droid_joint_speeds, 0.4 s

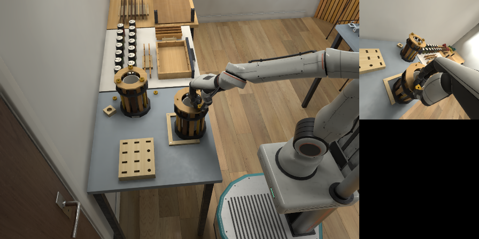R joints 29 -16 134 -42 37 42, 435 -256 1055, 2 -1 -100, 55 -84 2, 12, tips 20 49 176, 33 79 177, 9 87 178, -14 61 79, -31 59 72. Torso joints 528. Base. Camera 618 544 1950, -8 -63 -77, -99 12 0

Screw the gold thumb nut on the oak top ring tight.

[-0.26, 0.17, -0.15, -0.56, 0.65, 0.90, 1.00, -0.002, -0.003, 0.000, 0.000, 0.000, 0.000, -0.001, -0.002, 0.000, 0.000, 0.000, 0.000, 0.000, 0.000, 0.000, 0.000, 0.000, 0.000, 0.000]
